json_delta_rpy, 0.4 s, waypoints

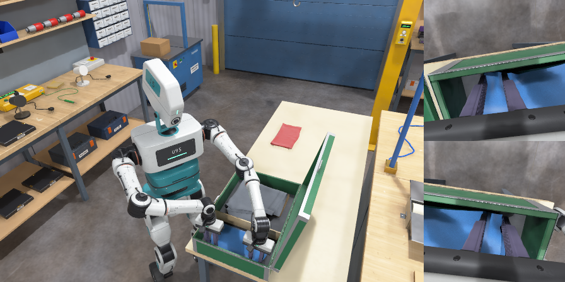R 429 16 34, 5 2 -100, -83 -55 -5, 32. L 615 137 33, -5 -5 -100, -83 -55 7, 32. Base. Camera 1300 -420 1319, -73 39 -57, 49 87 -4

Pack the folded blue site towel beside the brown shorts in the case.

{"right": {"position": {"x": -6.6, "y": -3.8, "z": 0.9}, "rotation": {"roll": -0.2, "pitch": -0.5, "yaw": -0.2}, "grip": 0.38}, "left": {"position": {"x": 8.2, "y": 4.5, "z": -0.2}, "rotation": {"roll": 0.0, "pitch": -0.3, "yaw": -0.2}, "grip": 0.38}, "base": {"forward": -0.1, "left": 0.1, "turn_left": 0.0}}
